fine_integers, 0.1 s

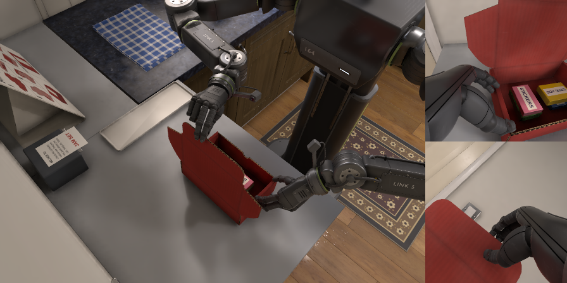R 586 -34 248, 77 27 -57, 54 20 82, 14, tips 13 23 104, 20 54 106, 5 46 105, -8 34 56, -18 33 50. L 497 112 74, 2 -68 -74, -99 -9 6, 58, tips 13 -4 105, 20 -75 106, 5 -74 105, -8 -34 55, -18 -33 50. Base. Camera 886 275 841, -42 -39 -82, -70 71 2
58601,-3397,24750,13717,19599,10146,1391,1266,2322,10440,1999,5395,10557,547,4551,10529,-840,3367,5589,-1805,3290,5050,49669,11155,7445,18777,-16769,6694,5805,1338,-383,10455,1964,-7481,10576,522,-7415,10544,-816,-3354,5519,-1810,-3263,4994,0,0,0

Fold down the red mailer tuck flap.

58737,-3388,24666,13726,19610,10142,916,1266,2722,10340,1998,5095,10456,547,4451,10429,-840,3367,5489,-1805,3290,4950,49720,11070,6767,18785,-16797,6559,3805,1338,-1983,10455,1964,-6681,10576,522,-6715,10444,-816,-3354,5219,-1710,-3263,4794,-1,-4,-1
